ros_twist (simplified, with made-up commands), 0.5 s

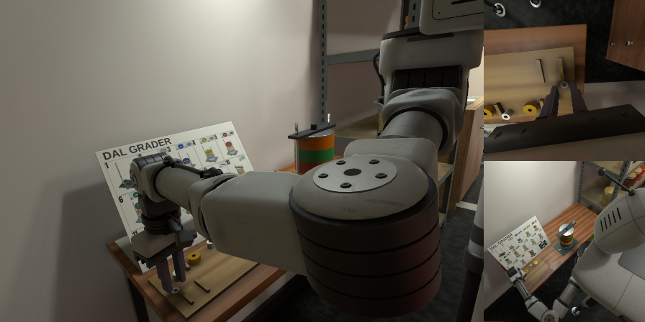R 582 308 35, 0 1 -100, -3 100 1, 22. Base. Camera 175 540 407, 63 -72 -30, -77 -63 -9

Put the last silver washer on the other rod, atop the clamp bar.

twist: {linear: {x: 0.002, y: 0.000, z: -0.029}, angular: {x: 0.00, y: 0.00, z: 0.00}}
gripper: {position: 0.022}
cmd_vel: {linear: {x: 0.000, y: 0.000}, angular: {z: 0.000}}
